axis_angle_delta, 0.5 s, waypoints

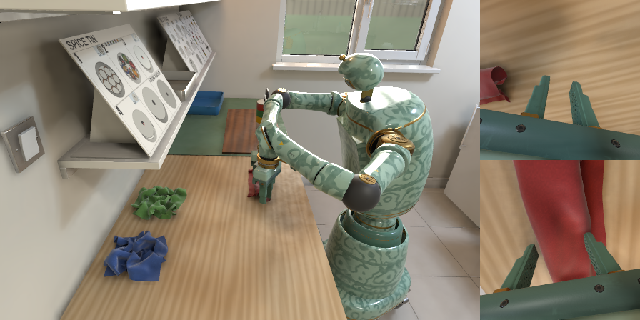R 518 55 25, 0 1 -100, 100 1 0, 64. L 532 297 109, 0 0 -100, 50 87 0, 29. Base. Camera 615 1111 676, 0 -88 -47, -100 -1 2

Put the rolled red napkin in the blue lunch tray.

right position: 0.0 0.0 -0.8; rotation: 0.83 -0.50 -0.25 0.1
left position: 0.0 0.0 0.0
base: 0.0 0.0 0.0
